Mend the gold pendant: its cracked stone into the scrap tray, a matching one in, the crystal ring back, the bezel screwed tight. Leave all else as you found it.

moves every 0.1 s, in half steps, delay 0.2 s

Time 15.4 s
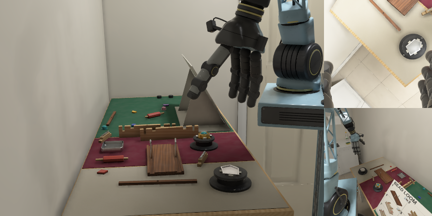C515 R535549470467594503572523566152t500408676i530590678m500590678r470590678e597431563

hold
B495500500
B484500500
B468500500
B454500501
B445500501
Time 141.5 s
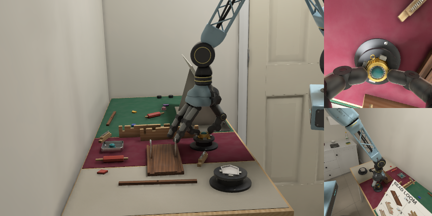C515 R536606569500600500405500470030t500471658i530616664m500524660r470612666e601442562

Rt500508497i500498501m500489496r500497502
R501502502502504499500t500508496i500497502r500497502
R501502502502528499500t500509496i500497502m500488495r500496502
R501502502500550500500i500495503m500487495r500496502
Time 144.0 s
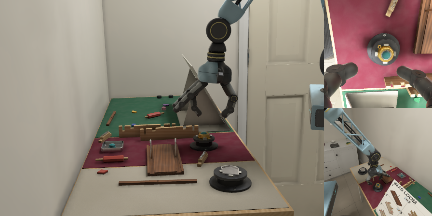C515 R544585569490600499400490500068t500452674i530624657m500544675r470624658e625431565

R525454502500500506500t500502499r500502498
R514476501500500503500t500500499i500503497
Rt500500499i500505496
hold
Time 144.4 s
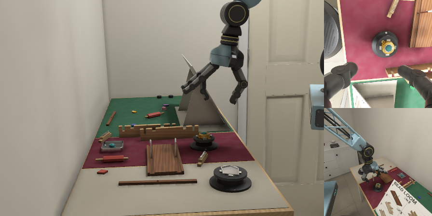C515 R551573570483599498401483500069t500453675i530621660m500545677r470623659e645426575

Ri500503497
hold
hold
hold
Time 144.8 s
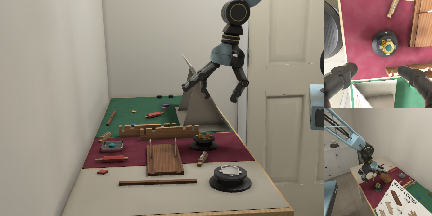C515 R551573570483598499401483500070t500452674i530625657m500545677r470623659e647425576

hold
hold
hold
hold
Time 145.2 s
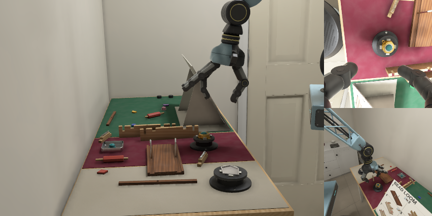C515 R551573570483599499401483500070t500452674i530625656m500545677r470623659e647425576

hold
hold
hold
hold
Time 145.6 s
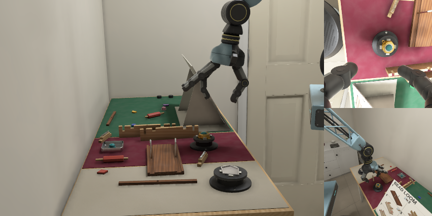C515 R551573570483599499401483500070t500452674i530625656m500545677r470623659e647425576

done
